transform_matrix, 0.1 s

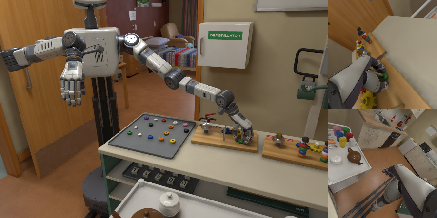R 624 20 329, 0 0 -100, 100 0 0, 96, tips 15 -12 123, 21 106 124, 4 106 125, -13 107 122, -28 104 102. L 561 735 37, 0 0 -100, -62 -78 0, 25, tips 15 -26 124, 24 -66 125, 6 -66 125, -10 -43 56, -22 -42 51. Base. Camera 1531 250 640, -92 10 -39, 11 99 -2
right matrix: 0.000 1.000 0.000 0.624 1.000 0.000 0.000 0.020 0.000 0.000 -1.000 0.329; gripper: 0.096; thumb: 0.015 -0.012 0.123; index: 0.021 0.106 0.124; middle: 0.004 0.106 0.125; ring: -0.013 0.107 0.122; little: -0.028 0.104 0.102
left matrix: 0.781 -0.624 0.001 0.561 -0.624 -0.781 -0.003 0.735 0.002 0.002 -1.000 0.037; gripper: 0.025; thumb: 0.015 -0.026 0.124; index: 0.024 -0.066 0.125; middle: 0.006 -0.066 0.125; ring: -0.010 -0.043 0.056; little: -0.022 -0.042 0.051
base: 0.000 0.000 0.000

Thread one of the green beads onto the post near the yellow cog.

right matrix: 0.000 1.000 0.000 0.625 1.000 0.000 0.000 0.021 0.000 0.000 -1.000 0.329
left matrix: 0.782 -0.624 -0.001 0.561 -0.624 -0.782 -0.003 0.735 0.001 0.003 -1.000 0.036; gripper: 0.041; thumb: 0.015 -0.018 0.124; index: 0.024 -0.077 0.125; middle: 0.006 -0.075 0.125; ring: -0.010 -0.041 0.058; little: -0.021 -0.040 0.053
